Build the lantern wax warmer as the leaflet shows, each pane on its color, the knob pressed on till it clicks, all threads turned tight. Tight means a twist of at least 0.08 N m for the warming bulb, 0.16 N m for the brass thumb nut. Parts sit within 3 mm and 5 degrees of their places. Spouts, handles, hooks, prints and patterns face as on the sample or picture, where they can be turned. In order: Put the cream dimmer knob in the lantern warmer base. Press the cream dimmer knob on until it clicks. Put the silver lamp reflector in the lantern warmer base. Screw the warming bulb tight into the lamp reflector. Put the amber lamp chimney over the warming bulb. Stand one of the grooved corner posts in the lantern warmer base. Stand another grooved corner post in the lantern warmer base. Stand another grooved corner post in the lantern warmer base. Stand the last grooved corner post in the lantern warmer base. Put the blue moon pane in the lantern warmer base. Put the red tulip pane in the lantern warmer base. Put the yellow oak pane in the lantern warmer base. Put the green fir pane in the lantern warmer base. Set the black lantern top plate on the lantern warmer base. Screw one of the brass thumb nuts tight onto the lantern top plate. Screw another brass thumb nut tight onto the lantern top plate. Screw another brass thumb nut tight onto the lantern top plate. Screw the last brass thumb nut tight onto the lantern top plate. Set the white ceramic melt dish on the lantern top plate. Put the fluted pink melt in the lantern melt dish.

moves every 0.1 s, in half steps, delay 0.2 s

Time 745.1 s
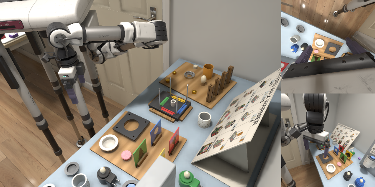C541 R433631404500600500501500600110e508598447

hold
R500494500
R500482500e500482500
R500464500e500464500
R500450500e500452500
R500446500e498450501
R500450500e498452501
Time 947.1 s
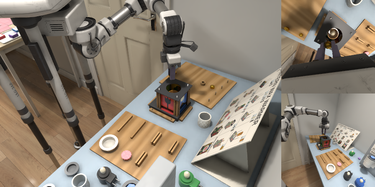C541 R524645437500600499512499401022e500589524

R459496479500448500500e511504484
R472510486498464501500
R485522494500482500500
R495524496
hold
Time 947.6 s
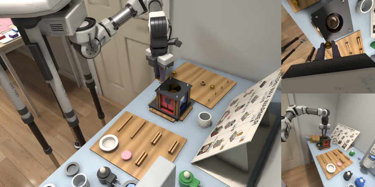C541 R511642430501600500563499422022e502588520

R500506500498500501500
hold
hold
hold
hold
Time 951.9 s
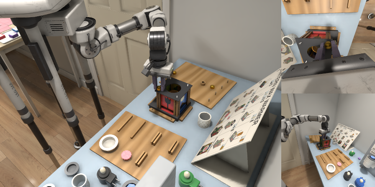C541 R510655429500600500412500548022e509611518

R502502499500614500500e503514500
R502502499500614500500e497484502
R502502499500612500500
R502502499499612498500
R502502499499614498500e500502500
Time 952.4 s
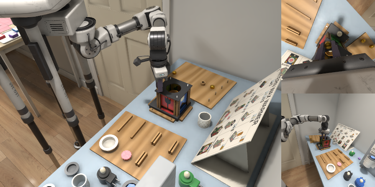C541 R510655429500600500493500600022e509610519

R502502499500614500500e498488501
R502502499500614500500
R502502499500606500511
R502502499499570498500
hold
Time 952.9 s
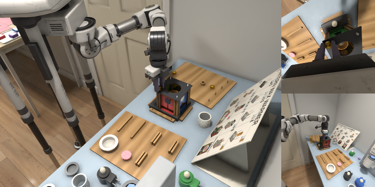C541 R510655429500600500580500560022e509610519

hold
R502502499500500500500
hold
hold
hold
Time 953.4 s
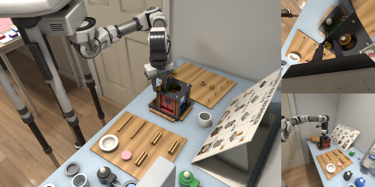C541 R510655429500600500595500533033e509612518

R500500500500456500500
R500500500500412500500
R498500501500388500500
R500500500500388500500
R500500500500388500500
R500500500500388500500
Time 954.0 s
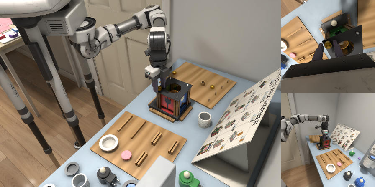C541 R510655429501600500575500566033e508608519

R500500500498386501500
R500500500498386501500
R500500500500388500500
R500500500500388500500
R500500500500388500500
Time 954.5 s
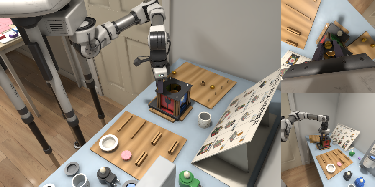C541 R510655429500600500476500597033e506600520

R500500500500388500500
R500500500500388500500
R500500500500388500500e497492502
R500500500498388501500
R500500500498388501500e502514503
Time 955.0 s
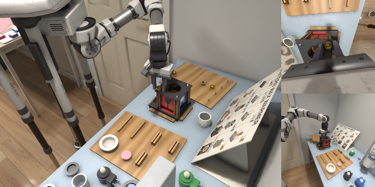C541 R510655429501600500409500542033e504591519

R501498502500388500500e500504503
R500500500500388500500e498498501
R500500500500388500500e500500500
R500500500500388500500e499496498
R500500500500388500500e504510499
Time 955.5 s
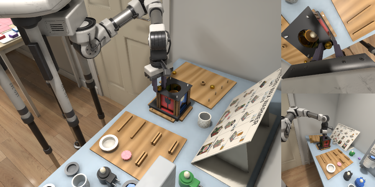C541 R511655429500600500420500439033e503591519

R500500500500386500500e502502499
R499500498500388500500e499496498
R500500500500388500500e500500497
R500500500500388500500
R500500500500394500500e499494498
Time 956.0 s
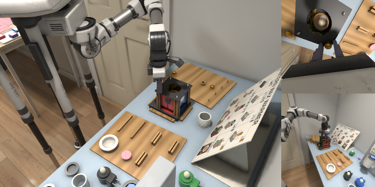C541 R510655429500600500507500400033e503591519

R500500500500432500500
R500500500500472500500
hold
R500500500500500500467
hold
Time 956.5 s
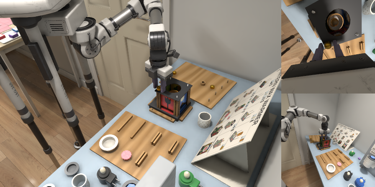C541 R510655429501600500570499428033e503590519

hold
hold
hold
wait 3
R500500500500544500500e507522502
R500500500500588500500
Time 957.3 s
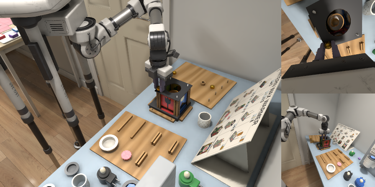C541 R510655429501600500570499429022e503590519

R500500500500610500500
R500500500500612500500
R502500499500612500500
R502500499500612500500
R502500499500614500500e510536497
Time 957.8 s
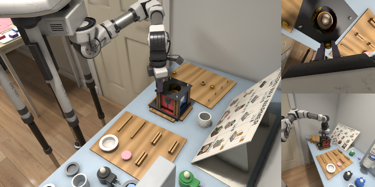C541 R510655429500600500509500400022e505597520

R502500499500614500500
R502500499500612500500
R502500499499612498500
R502500499499612498500
R502500499500612500500
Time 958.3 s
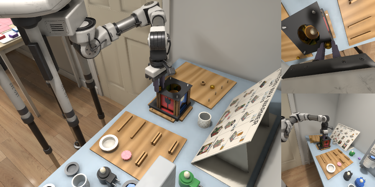C541 R510655429500600500421500438022e508606519

R502500499500612500500e500496500
R502500499500612500500
R502500499500612500500
R502498499500612500500e500498500
R502498499500614500500e498488504
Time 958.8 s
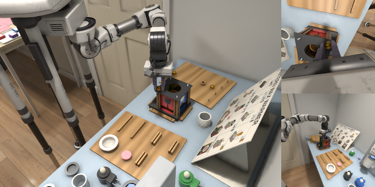C541 R510655429500600500405500532022e508609519

R502498499499614498500
R502498499499612498500
R502498499500612500500e498490501
R502498499500612500500e497482502
R502498499499612498500
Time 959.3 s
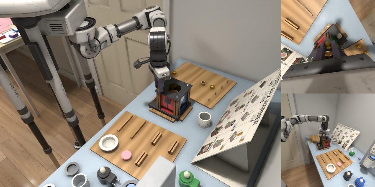C541 R510655429500600500475500597022e509611518

R502498499499612498500e502512499
R502498499500612500500e498490501
R502498499500612500500
R502498499500606500511
R502498499500570500500
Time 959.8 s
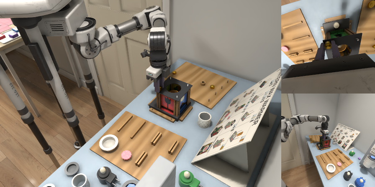C541 R510655429500600500567500574022e509610519

hold
hold
hold
hold
hold
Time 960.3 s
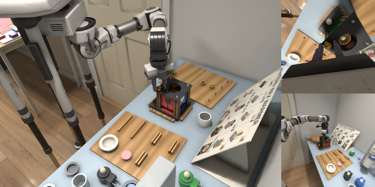C541 R511655429500600500595500533033e509611518

hold
R498500501500456500500
R498500501500412500500
R500500500500390500500
R500500500500388500500
R500500500500388500500
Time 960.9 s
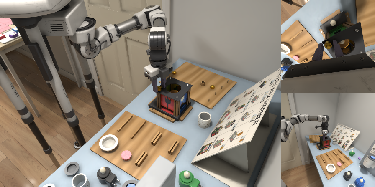C541 R510655429500600500575500566033e509609518

R500500500500388500500
R500500500499388498500
R500500500500388500500
R500500500498388501500
R500500500498386501500
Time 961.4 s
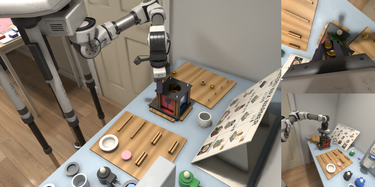C541 R510655429501600500496500600033e507601519

R500500500500388500500
R500500500500388500500
R500500500500388500500e494484499
R500500500500388500500e498494501
R500500500500388500500e497492500
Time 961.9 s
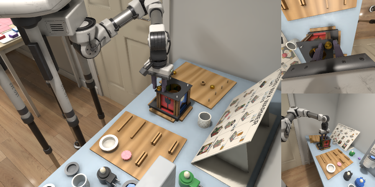C541 R510655429500600500414500551033e504592519

R500500500500388500500e500502500
R500500500500388500500e498498501
R500500500500388500500e504510502
R500500500500386500500e501502502
R500500500500388500500e499496498
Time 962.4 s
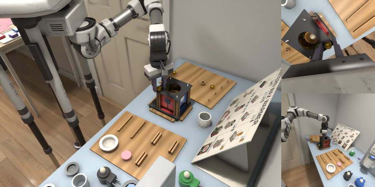C541 R510655429500600500415500448033e503591519

R500500500500388500500e500500500
R500500500500388500500e498496501
R500500500500388500500e503508500
R500500500500388500500e500502500
R500500500500388500500e497494500
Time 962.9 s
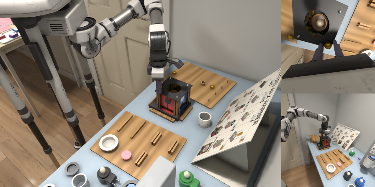C541 R510655429500600500497500400033e503591519

R500500500500394500500e500502500
R500500500500430500500
R500500500
hold
R500500500500500500467
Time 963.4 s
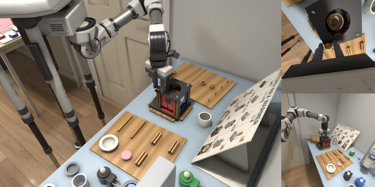C541 R510655429500600500570499428033e503592519

R500500500e503506498
hold
hold
hold
hold
hold
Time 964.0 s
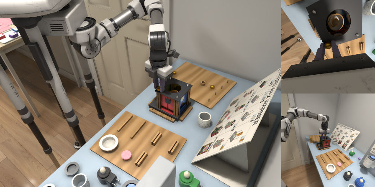C541 R510655429500600500570500429022e504592519

hold
R500500500500544500500
R500500500500588500500
R500500500500612500500
R500500500500612500500
R500500500500612500500e512540499
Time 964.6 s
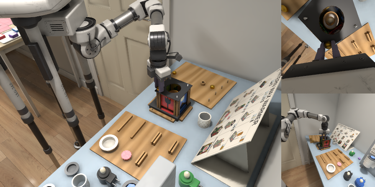C541 R510655429500600500547500411022e505595520

R500500500500612500500
R500500500500612500500
R502500499500612500500
R502500499500614500500
R502500499500614500500
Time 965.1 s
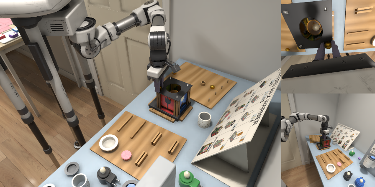C541 R510655429500600500452500412022e507604519

R500500500500612500500
R500500500500612500500e500500500
R500498500500612500500
R502498499500612500500
R502498499500612500500e503512500
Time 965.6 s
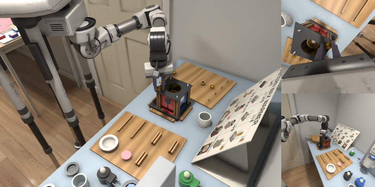C541 R510655429500600500400500493022e509609519

R502498499500612500500e497482502
R502498499500612500500
R502498499500612500500
R502498499500612500500e500498500
R502498499500612500500e497484502
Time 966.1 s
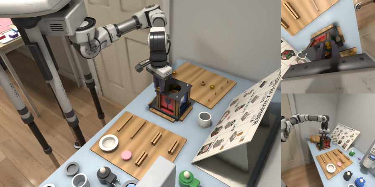C541 R510655429500600500447500585022e508609519

R502498499500614500500
R502498499500614500500
R502498499500612500500e500496500
R502498499500612500500e497482502
R502498499499612498500
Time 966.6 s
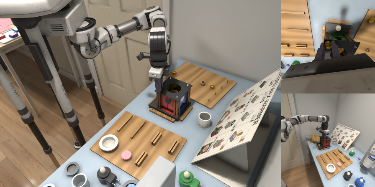C541 R510655429500600500543500590022e509611518

R502498499499606498511
R502498499500568500500
R502498499500528500500
hold
hold
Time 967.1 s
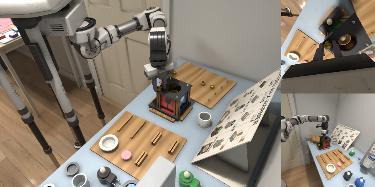C541 R510655429500600500594500533033e509611518

hold
R498500501500456500500
R498500501500412500500
R500500500500388500500
R500500500500388500500
R500500500500388500500
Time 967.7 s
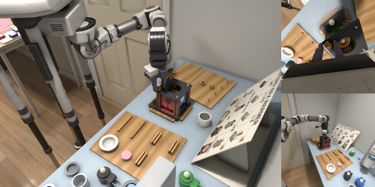C541 R510655429500600500581500558033e509609519

R500500500500388500500
R500500500500386500500
R500500500500386500500
R500500500498388501500
R500500500497388500500
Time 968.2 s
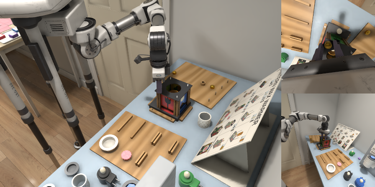C541 R510655429500600500496500600033e507601519

R500500500500388500500
R500500500500388500500
R500500500500388500500e492474499
R500500500500388500500e501502502
R500500500500388500500
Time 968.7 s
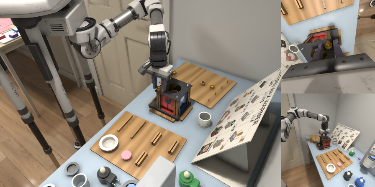C541 R510655429500600500414500551033e504592519

R500500500500388500500e500500500
R500498500500388500500e501502502
R500500500500388500500e501504502
R500500500500388500500e501506502
R500500500500388500500
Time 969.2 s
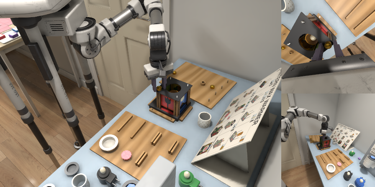C541 R510655429500600500406500465033e503591519

R500500500500388500500e500500500
R500500500500386500500e501504502
R500500500500388500500e501504502
R500500500500388500500e503506500
R500500500500388500500
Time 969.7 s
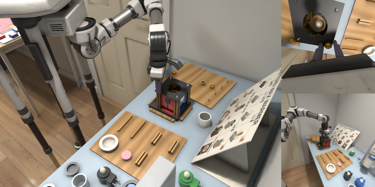C541 R510655429500600500487500401033e503591519

R500500500500394500500e499496498
R500500500500432500500
R500500500500472500500
R500500500
R500500500500500500467
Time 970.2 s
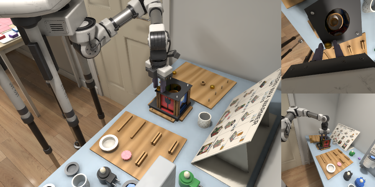C541 R510655429500600500568500427033e503591519

hold
hold
hold
hold
hold
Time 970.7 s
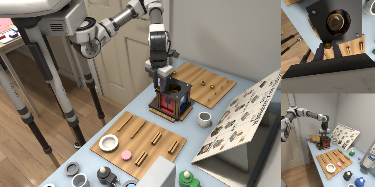C541 R510655429500600500570500428023e503591519

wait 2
R500500500500544500500
R500500500500588500500
R500500500500610500500e514544502
R500500500500612500500
R500500500500612500500
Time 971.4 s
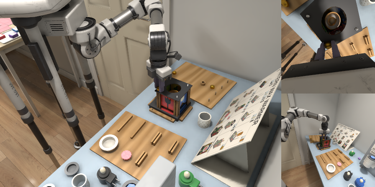C541 R510655429500600500546500411022e504593520

R500500500500612500500
R500500500500612500500
R500500500500614500500
R500500500500614500500
R500498500500612500500
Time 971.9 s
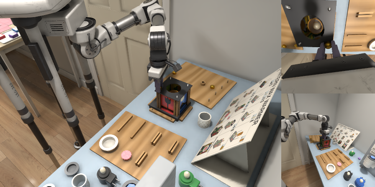C541 R510655429500600500452500412022e507603519

R500498500500612500500e508534497
R500498500500612500500e506526498
R500498500500612500500e498492501
R500498500500612500500
R500498500500612500500
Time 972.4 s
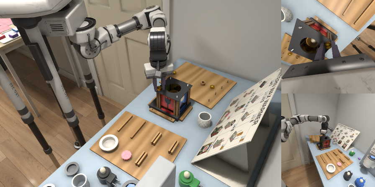C541 R510655429500600500401500483022e509610518

R500498500500612500500e501504502
R500498500500612500500e497484502
R502498499500614500500
R503498500500614500500
R502498499500612500500e500496503
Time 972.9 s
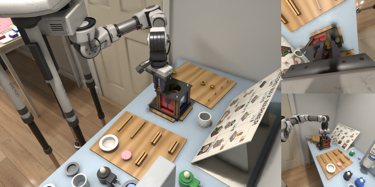C541 R510655429500600500439500579022e508609519

R502498499500612500500e498488501
R502498499499612498500
R502498499499612498500e502510499
R502498499500612500500e498488504
R502498499500612500500
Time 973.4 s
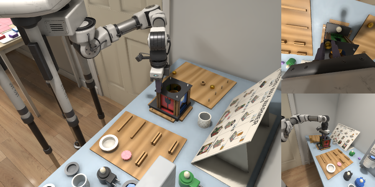C541 R510655429500600500524500597022e509610519

R502498499500606500511
R502498499499570498500
hold
hold
hold
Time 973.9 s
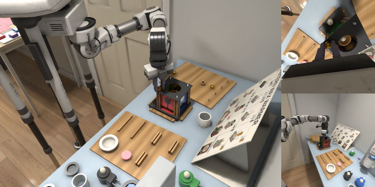C541 R510655429500600500594500534022e509611518

hold
hold
hold
R500500500500454500500
R500500500500408500500
R500500500500384500500
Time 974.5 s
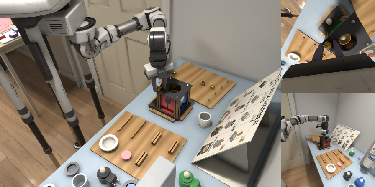C541 R510655429501600500594499535033e509611518

R500500500500384500500
R500500500498382501500
R498500501498382501500
R498500501498382501500
R500500500500382500500
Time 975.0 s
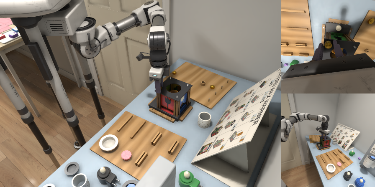C541 R510655429501600500521500598033e507604519

R500500500500382500500
R500500500500382500500e486454498
R500500500500382500500
R500500500498382501500e493482500
R500498500498384501500e498498501
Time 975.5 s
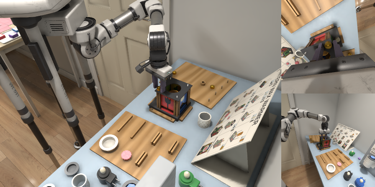C541 R510655429501600500426500567033e505595519

R500500500498384501500
R500500500500382500500e498498501
R500500500500382500500e500502500
R500500500500382500500e503508500
R501500502500382500500e500500497
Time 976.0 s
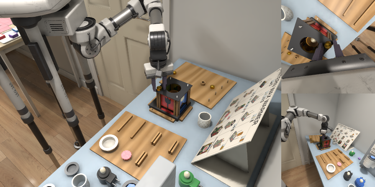C541 R510655429500600500404500471033e503591519

R500500500500382500500e499498498
R500500500500382500500e502504499
R500500500500382500500e499496498
R500500500500382500500e503508500
R500500500500382500500e500500500
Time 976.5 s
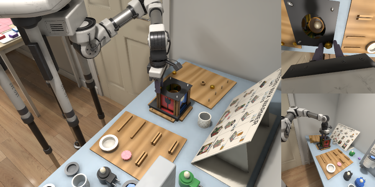C541 R510655429500600500477500403033e503591519

R500500500500384500500e499494498
R500500500500384500500e500498500
R500500500500390500500
R500500500500428500500e497492500
R500500500500470500500
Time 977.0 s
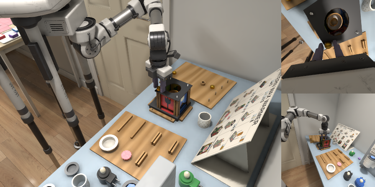C541 R510655429501600500571499430033e503591519

hold
R500500500500500500467
hold
hold
hold
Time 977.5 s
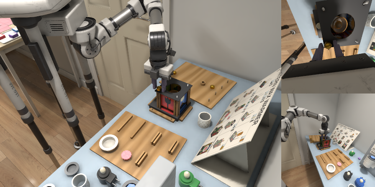C541 R510655429501600500585499448033e503590519

hold
hold
R500500500500544500500
R500500500500588500500
R500500500500610500500
R500500500500612500500
